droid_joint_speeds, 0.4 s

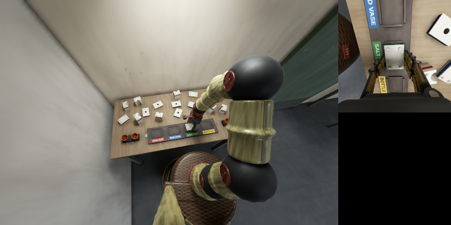R joints -4 5 39 117 5 19 77, 402 33 872, -3 2 -100, 98 21 -2, 57. Torso joints 247. Camera 42 195 1721, 49 2 -87, 5 -100 0

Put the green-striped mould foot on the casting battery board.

[-0.03, -0.01, 0.02, 0.03, -0.09, -0.08, 0.11, 0.64, 0.000]
